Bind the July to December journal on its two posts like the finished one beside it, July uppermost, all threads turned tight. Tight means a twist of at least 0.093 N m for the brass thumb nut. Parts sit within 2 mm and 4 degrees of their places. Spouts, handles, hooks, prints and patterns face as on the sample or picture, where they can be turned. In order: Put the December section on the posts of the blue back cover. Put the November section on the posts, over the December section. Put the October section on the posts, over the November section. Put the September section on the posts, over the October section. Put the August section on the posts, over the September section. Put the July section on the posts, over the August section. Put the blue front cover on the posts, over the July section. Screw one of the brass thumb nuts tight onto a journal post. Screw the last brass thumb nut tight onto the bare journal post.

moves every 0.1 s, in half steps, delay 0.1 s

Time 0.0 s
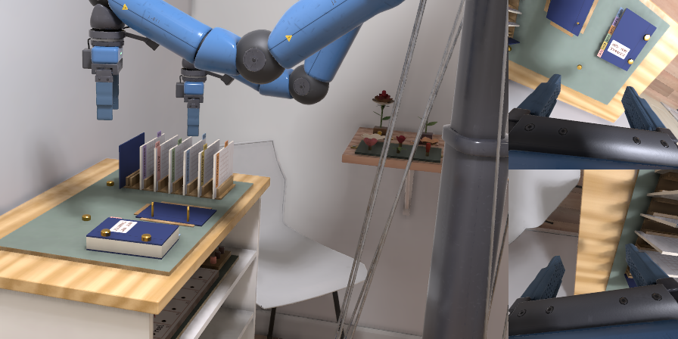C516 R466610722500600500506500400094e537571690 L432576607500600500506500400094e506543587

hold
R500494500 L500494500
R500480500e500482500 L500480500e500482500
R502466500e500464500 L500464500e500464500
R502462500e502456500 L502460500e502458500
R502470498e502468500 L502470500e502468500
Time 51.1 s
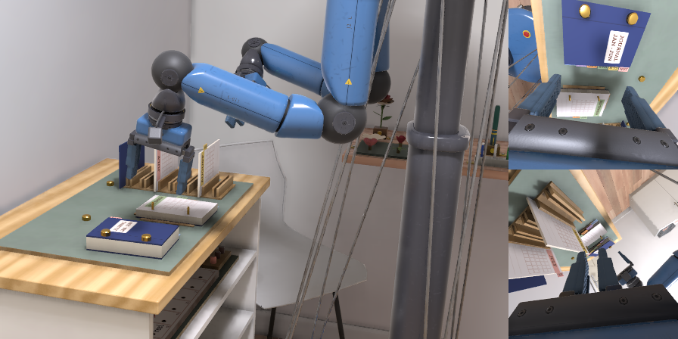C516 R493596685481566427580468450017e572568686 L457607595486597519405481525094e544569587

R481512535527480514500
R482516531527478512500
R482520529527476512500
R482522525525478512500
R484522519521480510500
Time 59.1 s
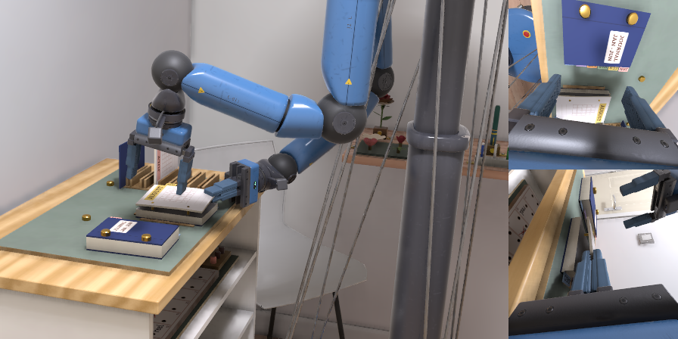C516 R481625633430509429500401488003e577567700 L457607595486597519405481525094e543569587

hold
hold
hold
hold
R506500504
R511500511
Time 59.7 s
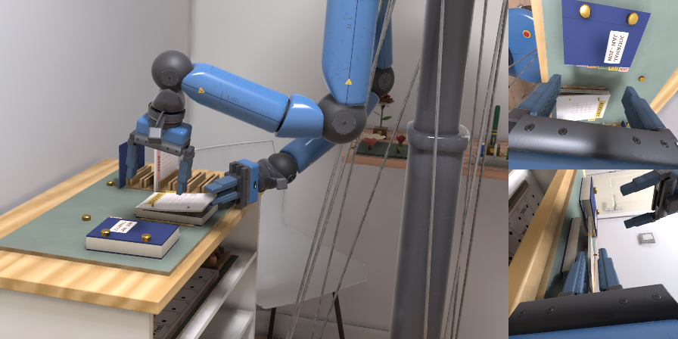C516 R481625633430509429499401488018e577567700 L457607595486597519405481525094e543569587

R517498517
R522498522
R528498526
R528496528500500502500
R524492530506496504500
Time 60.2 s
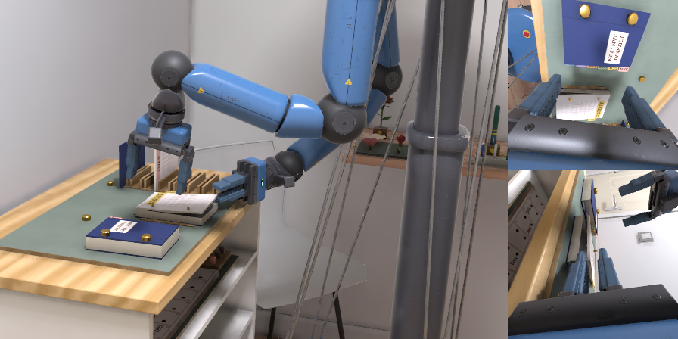C516 R486625638430510429499401488018e583566701 L457608595486597519405481525094e543569587

R518486531511490507500
R514482531517484511500
R511482533521480512500
R507478537525478512500
R503476538527478514500
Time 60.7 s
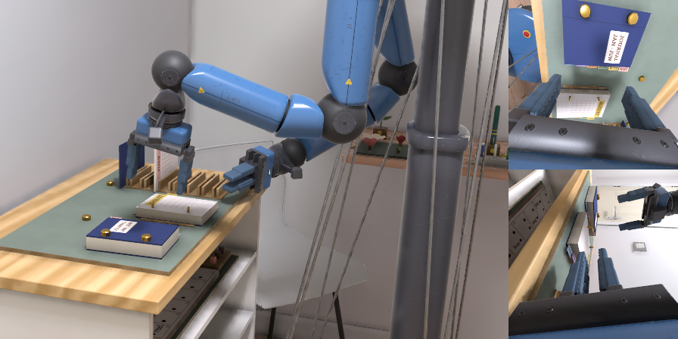C516 R491621647437513423509403476018e591564694 L457607595486597519405481525094e543569587

R501476540527478514500
R497474542527476514500
R490472545527476514500
R486472547527476516500
R484472547527476516500
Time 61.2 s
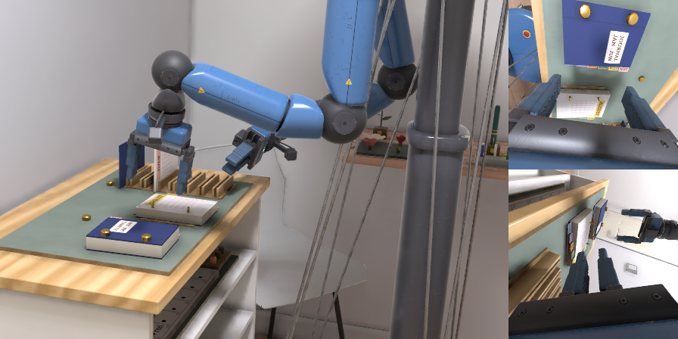C516 R491614659452527417528414457018e588565684 L457607595486597519405481525094e543569587

R482472547527476514500
R480472549527476514500
R476472550527476514500
R474474550525476514500
R472476552525476514500
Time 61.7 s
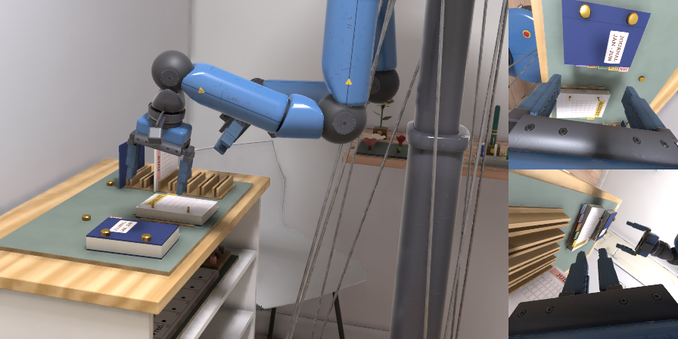C516 R486606672466543416550433445018e576568685 L457607595486597519405481525094e543569587

R470480552525476514500
R468482550527476514500
R468484548527478514500
R466484547525476514500
R466488546525476514500
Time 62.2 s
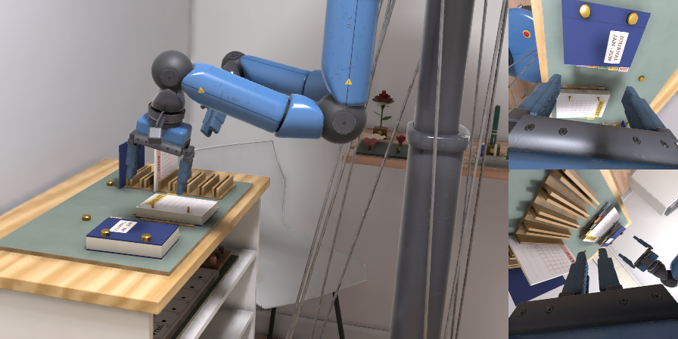C516 R477601686477559423570455445018e561569693 L457608595486597519405481525094e544569587

R466492544527476514500
R465496539527476514500
R465500535525478514500
R467504532525478514500
R470508526527476514500
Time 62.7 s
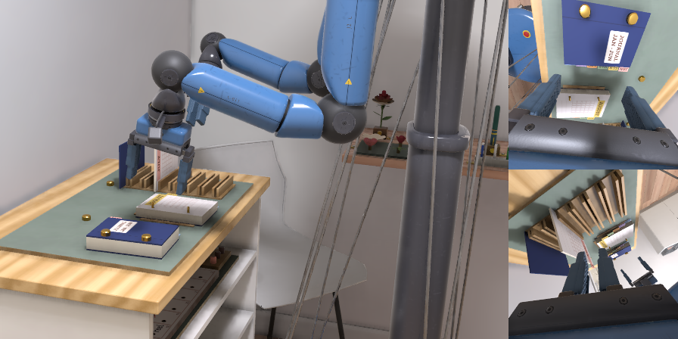C516 R468599698485574435586478455018e547568700 L457608595486597519405481525094e544569587

R471514518525476514500
R471518512521480514500
R475520506519484510500
R482518501515488507500
R490512499508492505500
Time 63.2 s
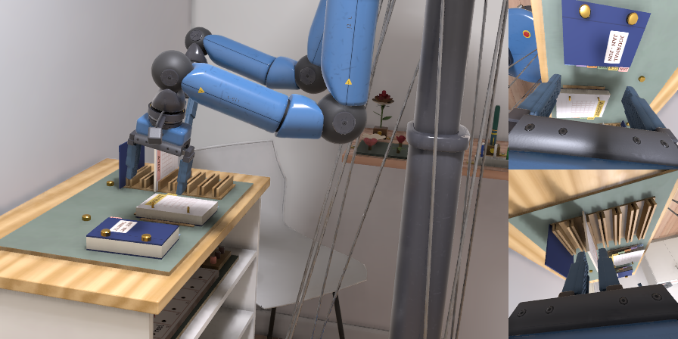C516 R460603703487585449596497471018e540566702 L457608595486597519405481525094e543569587

R498504500
hold
hold
hold
R498510494
R497520488
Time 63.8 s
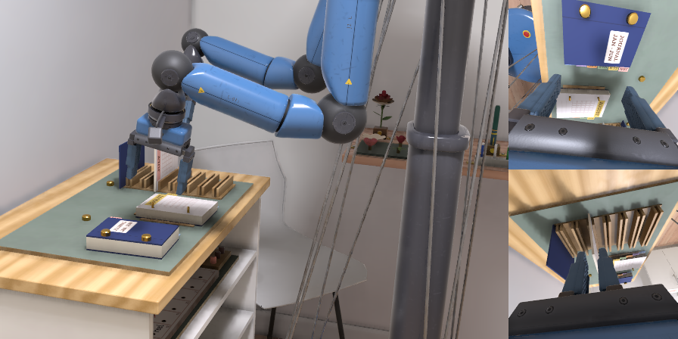C516 R458605703487587452597500474018e539566702 L457607595486597519405481525094e543569587

R497530482
R496536480
R495530484
R497520488
hold
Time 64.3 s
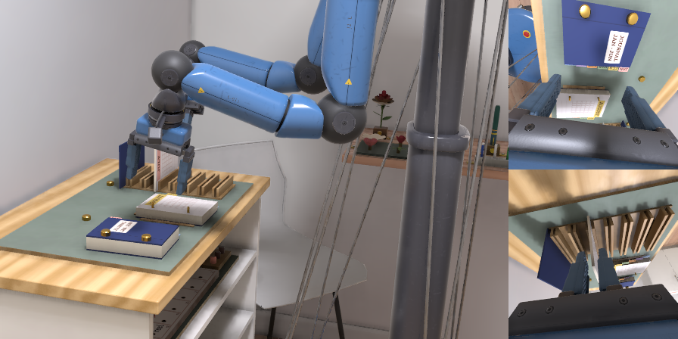C516 R457613698487587452597500475018e540566700 L457607595486597519405481525094e543569587

R500502498
R500500500500502500481
hold
hold
hold
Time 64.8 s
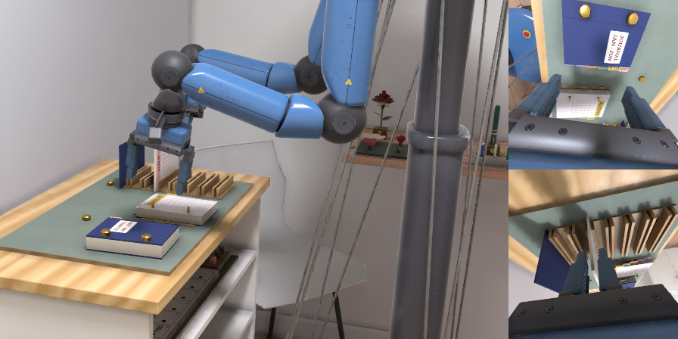C516 R457614697487587452596500474018e540566700 L457607595486597519405481525094e543569587

hold
hold
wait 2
R500486500
R500470498
R505458492496504498500
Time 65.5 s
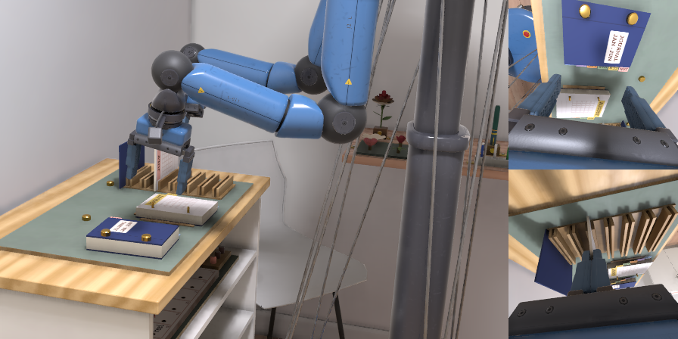C516 R457613697487587452596500474003e540566700 L457608595486597519405481525094e543569587

R509452483490508495500
R516454473483512493500
R519460465479518488500
R521468462475522486500
R526476456473522486500
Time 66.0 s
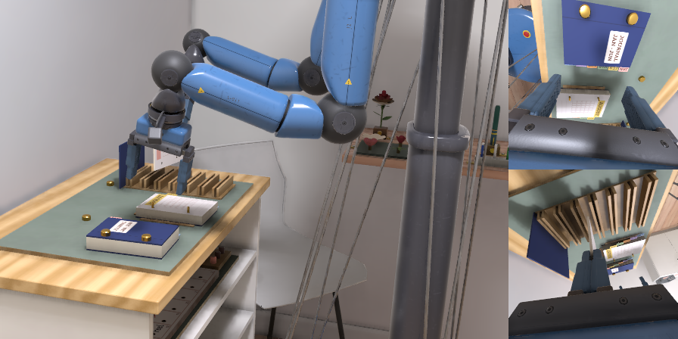C516 R460601692487582444593491465003e542567699 L457608595486597519405481525094e543569587

R528482452473522486500
R530486448473522486500
R530490446473524486500
R532494446473524486500
R532498444473522486500
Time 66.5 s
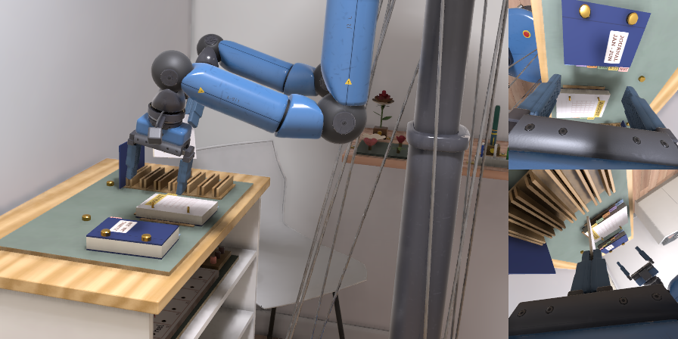C516 R468597678483568428581468450003e553569696 L457608595486597519405481525094e543569587

R532500444473522486500
R532504444475522486500
R530508446475524486500
R528510446473524488500
R528512448473524488500
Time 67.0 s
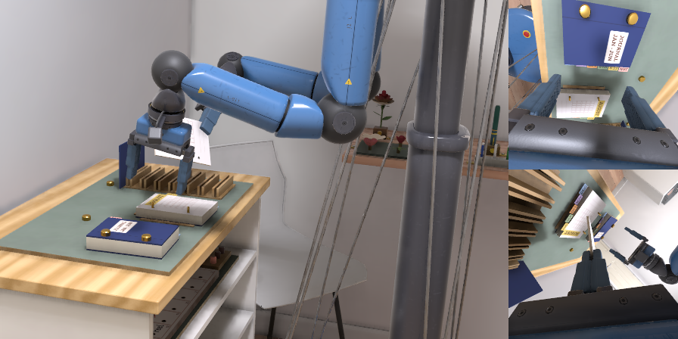C516 R476597663474551418563445445003e569569691 L457608595486597519405481525094e543569587

R526516450473522486500
R522518452473522486500
R518520455473524486500
R513522457475524486500
R509524459475522486500
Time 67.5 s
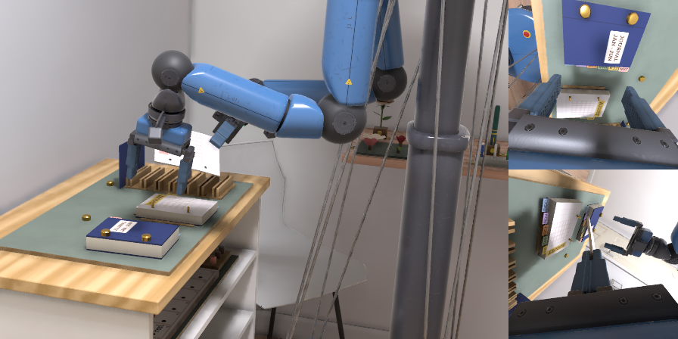C516 R483602649460534415542424450003e584566690 L457607595486597519405481525094e543569587

R507526462473522486500
R503530466473524486500
R498532470473524488500
R494532473475522488500
R492530475475522486500
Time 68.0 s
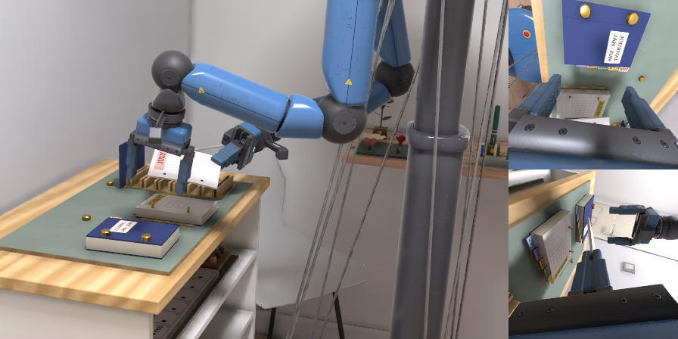C516 R484610639445519419521409465003e588565696 L457607595486597519405481525094e543569587

R492528479475522486500
R491528483477520488500
R491524487483516491500
R491518491487512493500
R494514496490508495500
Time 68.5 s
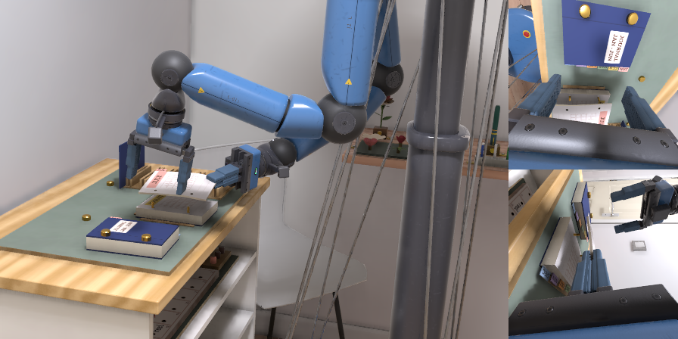C516 R482618634432510427504402483003e582566701 L457607595486597519405481525094e543569587

R498510500
hold
hold
hold
hold
R502504500
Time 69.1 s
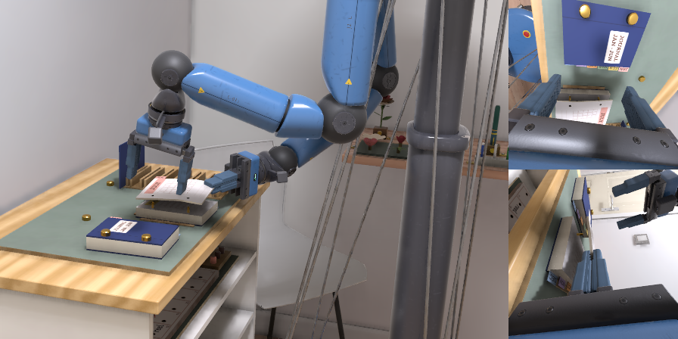C516 R481620633430508430502401487003e580567701 L457607595486597519405481525094e543569587

R502510500502502502500
R502512500
R502514498
R500514498
R500512500
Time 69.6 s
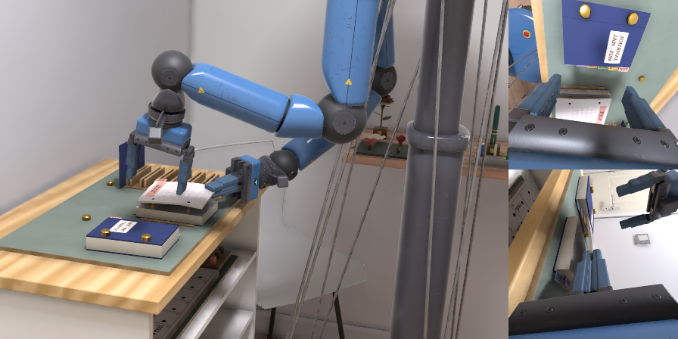C516 R481623633429508430502401486003e579567701 L457607595486597519405481525094e543569587

R500508500
R500504500
hold
hold
R500500500500500500510
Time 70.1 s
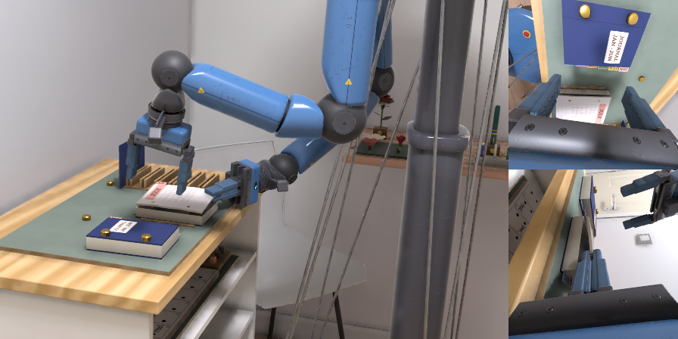C516 R481625633429508430502401486003e577567700 L457608595486597519405481525094e543569587

R500500500500500500508
hold
hold
hold
hold
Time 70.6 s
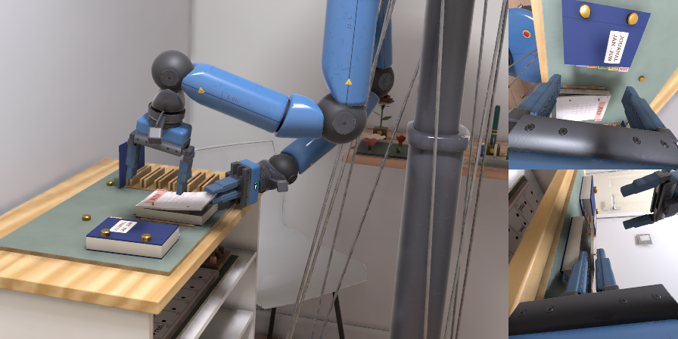C516 R481625633429508430502401486011e577567700 L457607595486597519405481525094e543569587

hold
hold
R506498504
R511498511
R517498517
R522498522
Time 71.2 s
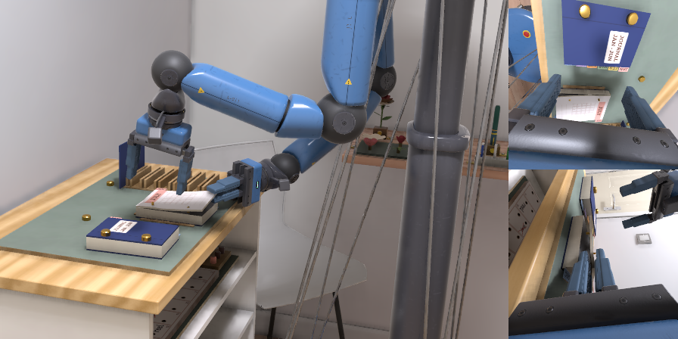C516 R483625635429508430502401486011e579567701 L457608595486597519405481525094e543569587

R528498526
R528496528500500500506
R521490536501498492500
R511484541501498484500
R501482544504502476500
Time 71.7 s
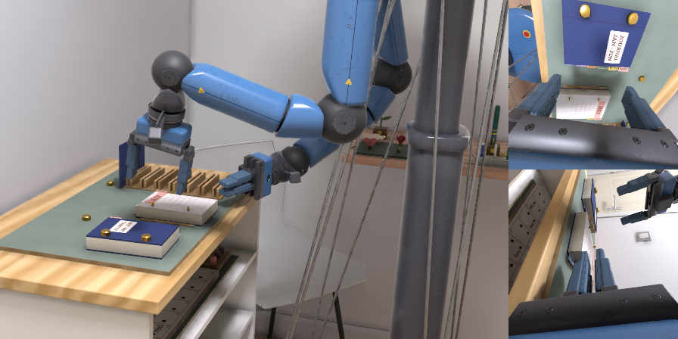C516 R489623643430512430498401485017e588565701 L457607595486597519405481525094e543569587

R494482548508506473500
R488484549510508471500
R482488549510510469500
R472492550513512467500
R466496549515514467500
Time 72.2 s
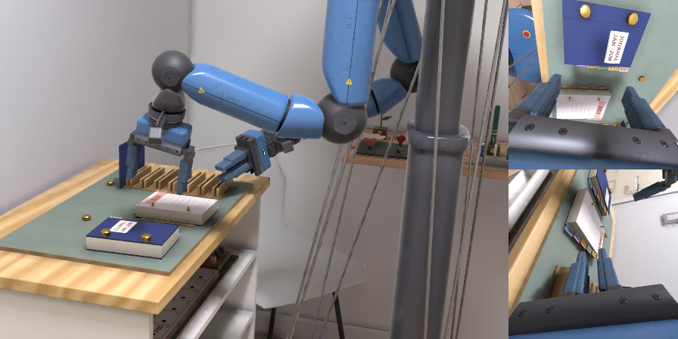C516 R486619656432536436471407479017e597562692 L457607595486597519405481525094e543569587

R460496545516516469500
R457496541518518471500
R451494534518518471500
R448490528518520471500
R444488524518522471500
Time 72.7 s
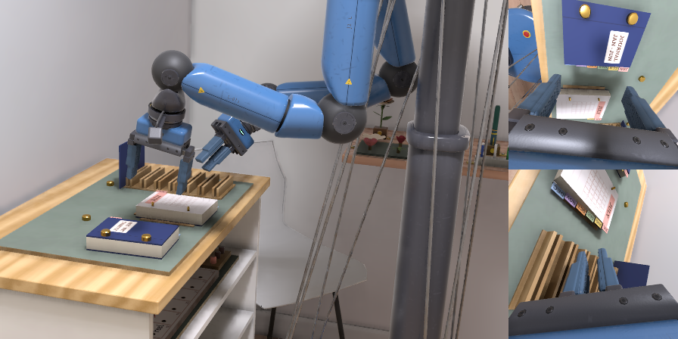C516 R474617667438564455442423472017e591564692 L457607595486597519405481525094e543569587

R442486518518522473500
R439482511518522475500
R439480507518524475500
R442480503520524475500
R442478499520524475500
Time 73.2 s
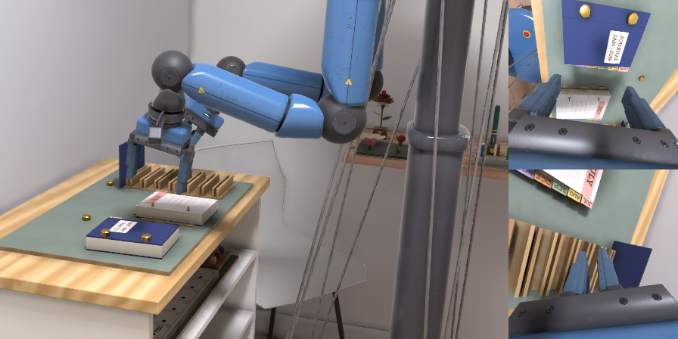C516 R457612671449583480420445475017e569569694 L457607595486597519405481525094e544569587

R442478497518526477500
R444478496518526477500
R446480494518526477500
R448480492516526477500
R452480494516524479500
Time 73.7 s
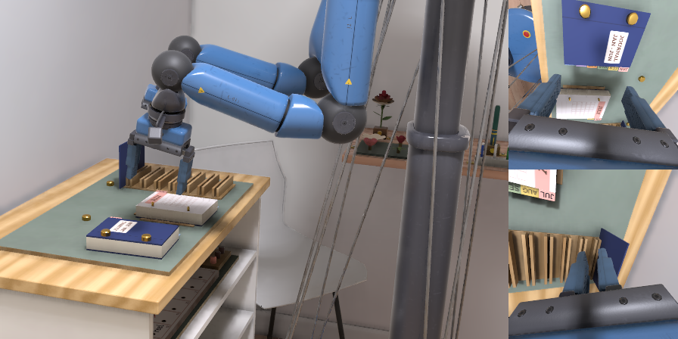C516 R442607670467594506406468489017e540566687 L457607595486597519405481525094e544569587

R456482493516524479500
R462486493516526477500
R466490495518526477500
R470494496518526479500
R476498496516526479500
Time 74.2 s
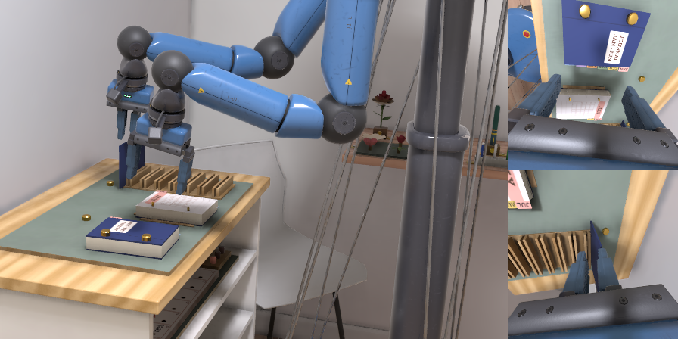C516 R431603668491596527401488509017e514554678 L457607595486597519405481525094e544569587

R484504499514522479500
R490508499511518483500
R498504500507512491500
hold
R502500502
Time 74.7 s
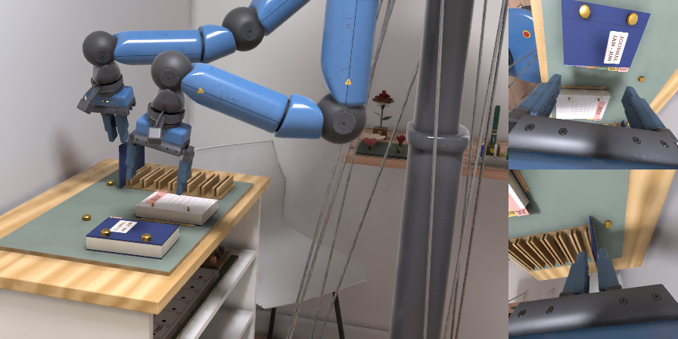C516 R427604668510592537403501526017e497538671 L457608595486597519405481525094e544569587

hold
R500502502
R502512504
R501522508
R503532512
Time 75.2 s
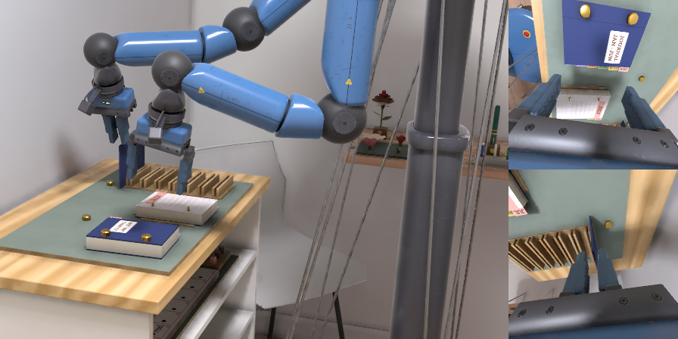C516 R428606669510593537403501526017e497538672 L457608595486597519405481525094e544569587

R505538514498500502500
R505532514
R503522510
R502510504
hold
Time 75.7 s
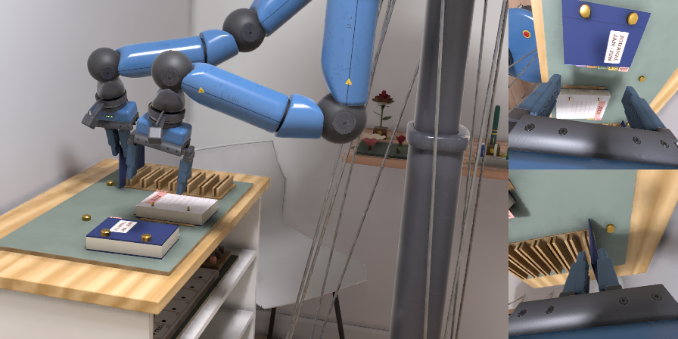C516 R428614672510593536403500526017e497539673 L457607595486597519405481525094e543569587

hold
R500500498500498500482
hold
hold
hold
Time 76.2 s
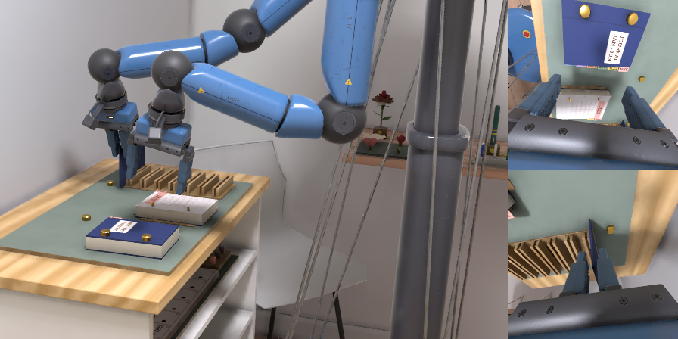C516 R428614672509593536403500525017e497539673 L457608595486597519405481525094e543569587

hold
hold
hold
hold
R500486500
R500470500
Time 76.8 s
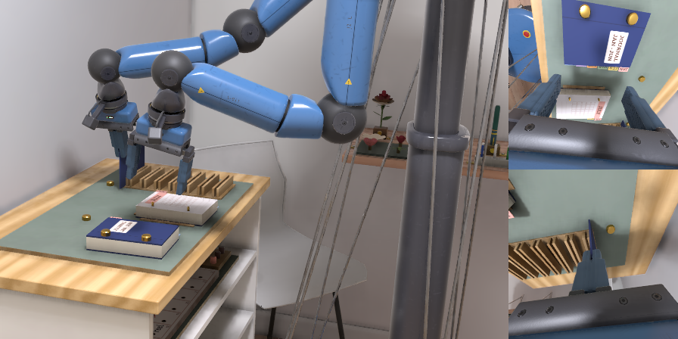C516 R428614672509593536403500525002e497539673 L457608595486597519405481525094e543569587

R506458500498496504500
R512452499495492510500
R518456495491486517500
R521462494486480521500
R525470494484476523500
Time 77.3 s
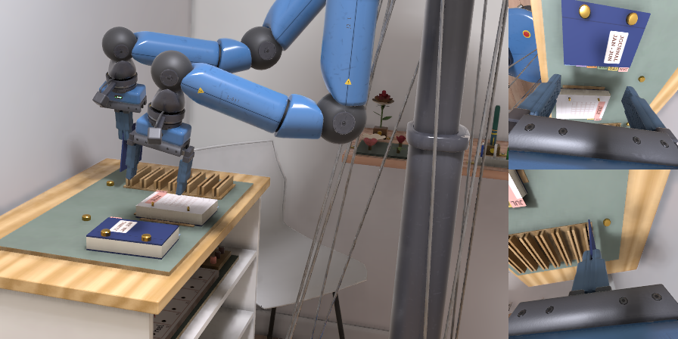C516 R431602671497595530402492517002e507549676 L457608595486597519405481525094e543569587

R527474494484476525500
R531480492484476525500
R533486491486474523500
R533490489484474523500
R535494487484476523500
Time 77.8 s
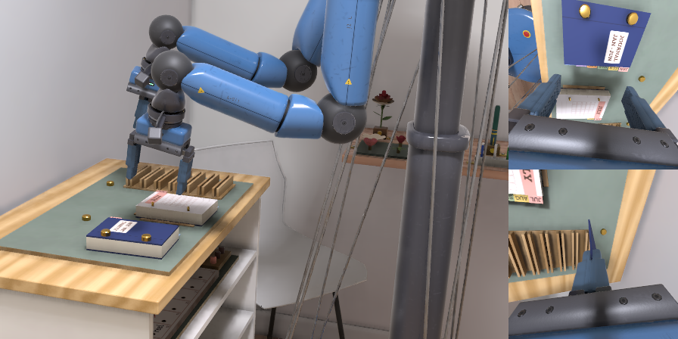C516 R439597669470595512405470496002e528562683 L457608595486597519405481525094e543569587

R537498487484476525500
R539502487484476525500
R539504485484476523500
R539508483484476523500
R539510483482476525500
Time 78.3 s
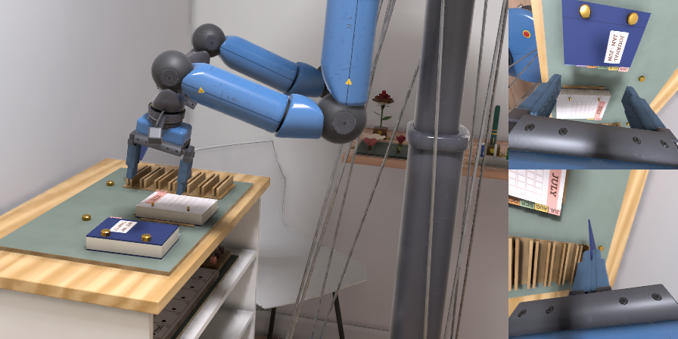C516 R449597665449585488417448482002e551568690 L457607595486597519405481525094e543569587

R541514483482476525500
R542518481484476523500
R540522477484476523500
R540526475482474523500
R540530473482474523500
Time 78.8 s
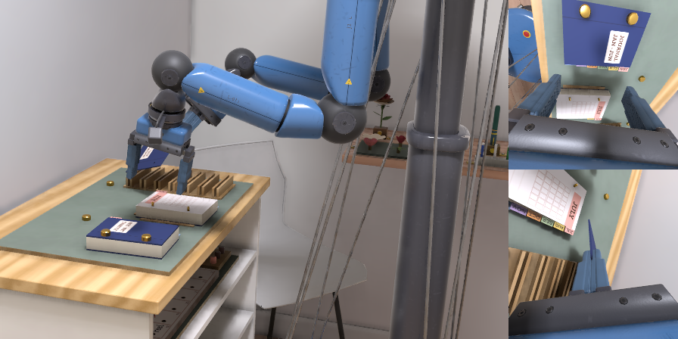C516 R461602659438568462436428474002e574568695 L457607595486597519405481525094e543569587

R539528469482476525500
R537528465482476525500
R535526459482476525500
R534524454482478525500
R532522450484480525500
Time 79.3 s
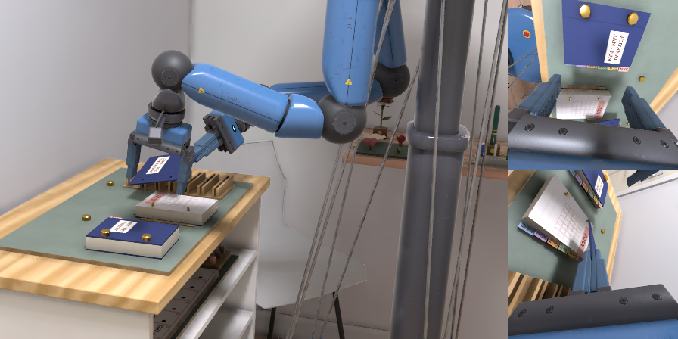C516 R471609649436545437461411476002e586566696 L457607595486597519405481525094e543569587

R530520448484482527500
R528520452484482525500
R526522456486486523500
R521524462488490521500
R518524471489492517500
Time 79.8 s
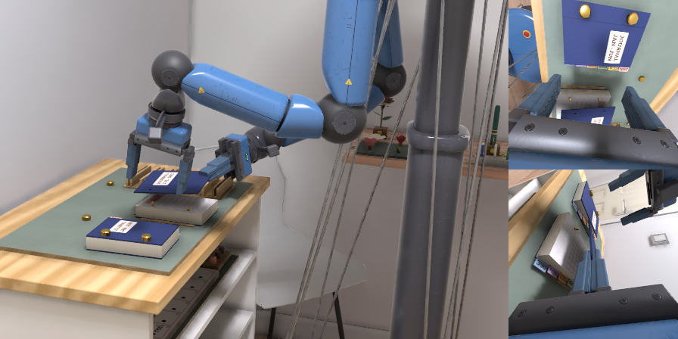C516 R479616637439521424485402486002e584566698 L457607595486597519405481525094e543569587

R511516485493494511500
R502508496
R500504500500498502500
hold
hold
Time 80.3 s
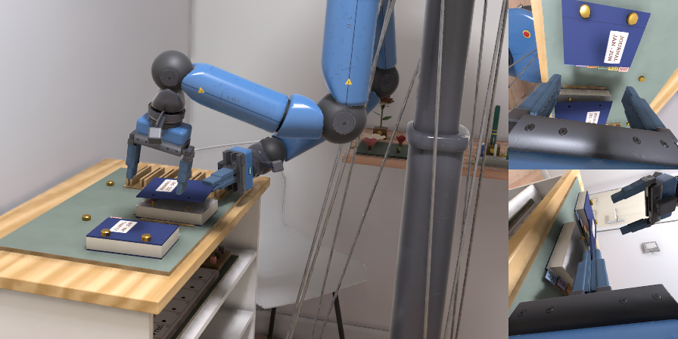C516 R481620634441513420492401489002e579567698 L457608595486597519405481525094e543569587

R500508498498500502500
R498516498496500502500
R498516498
R500512500
R500512500
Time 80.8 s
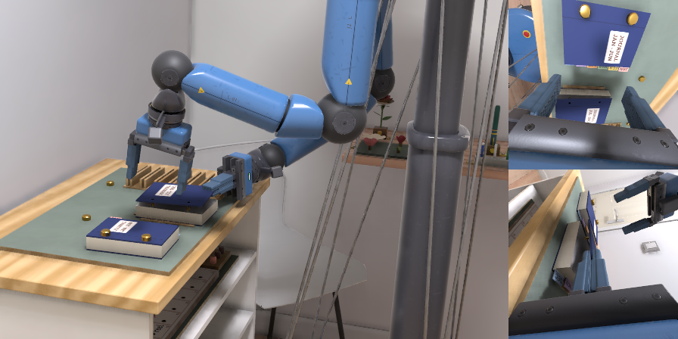C516 R480623633441511420493401491002e577568697 L457608595486597519405481525094e543569587

R500512500
R500508500
R500504500
hold
hold
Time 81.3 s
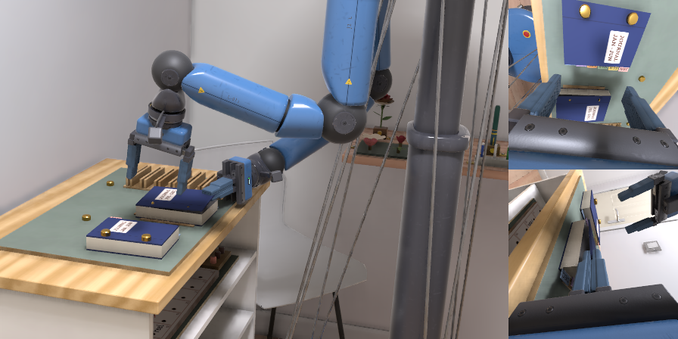C516 R480625634441511420493401491002e575568696 L457607595486597519405481525094e543569587

R500500500500500500510
R500498500
R500496500
R502494500
hold
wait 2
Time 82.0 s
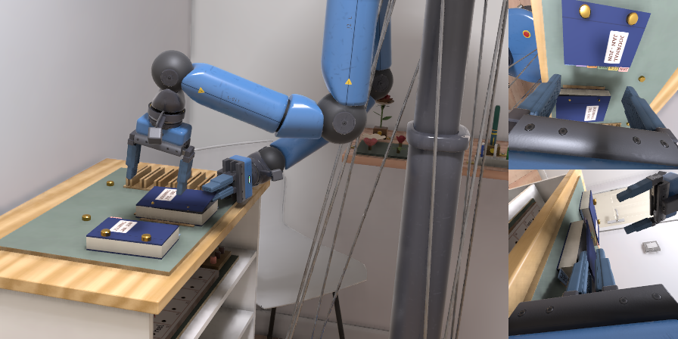C516 R480624634441511420493401491012e576568697 L457607595486597519405481525094e543569587

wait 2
R504500504 L490502505500494498460
R509500511 L479504512498488496460
R515498519 L469506518496484496460
R518498525 L460508523496480494500
R522500530 L452508526496474494460
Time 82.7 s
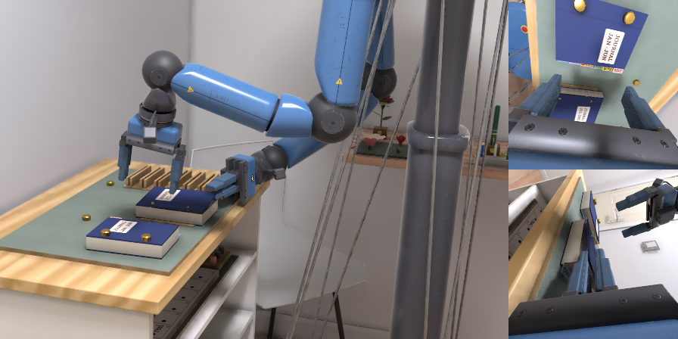C516 R483624637441511420493401491012e578567697 L452609598487598516403484516086e539569587

R522498530500500500524 L450510528494470494460
R516488525506498498500 L445512530495470492472
R508480521514496495500 L443510532495468492500
R496478520521494492500 L443510532495468492500
R482476519525492490500 L443512532495468492500
